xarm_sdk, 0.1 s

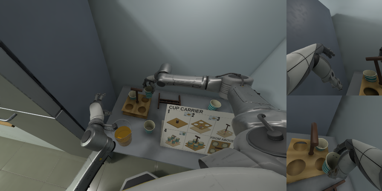R 683 -241 154, -12 8 -99, 91 41 -8, 56, tips 13 14 134, 26 85 135, 7 87 135, -11 45 65. L 558 65 252, 67 -31 -67, -74 -20 -64, 99, tips 9 7 134, 26 -108 135, 7 -109 135, -11 -44 71. Base. Head -17 49. Camera 130 -24 768, 63 -19 -75, -29 -96 0
right.set_servo_cartesian([682.7, -240.5, 153.7, -175.2, -6.8, 113.7])
right.set_gripper_position(456)
right.move_thumb(12.6, 14.0, 134.0)
right.move_index(25.7, 85.2, 135.1)
right.move_middle(7.0, 86.6, 135.5)
right.move_ring(-11.0, 44.6, 65.2)
left.set_servo_cartesian([558.3, 65.0, 251.6, -136.1, -21.7, -94.1])
left.set_gripper_position(811)
left.move_thumb(9.2, 6.5, 134.0)
left.move_index(25.9, -108.3, 135.5)
left.move_middle(6.6, -109.0, 134.9)
left.move_ring(-10.6, -43.7, 71.0)
base.move(0.0, 0.0, 0.0)
head.move(-17.1, 48.7)

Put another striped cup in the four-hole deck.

right.set_servo_cartesian([677.2, -211.8, 148.5, -175.5, -6.7, 113.6])
right.set_gripper_position(433)
right.move_thumb(11.7, 16.6, 133.8)
right.move_index(25.7, 84.4, 134.9)
right.move_middle(6.9, 85.6, 135.2)
right.move_ring(-11.0, 43.7, 67.3)
left.set_servo_cartesian([558.0, 64.9, 251.7, -136.0, -21.7, -94.1])
left.set_gripper_position(813)
left.move_thumb(9.1, 6.6, 133.9)
left.move_index(25.8, -108.0, 135.5)
left.move_middle(6.5, -109.7, 135.2)
left.move_ring(-10.6, -43.7, 71.1)
base.move(0.1, 0.0, 0.0)
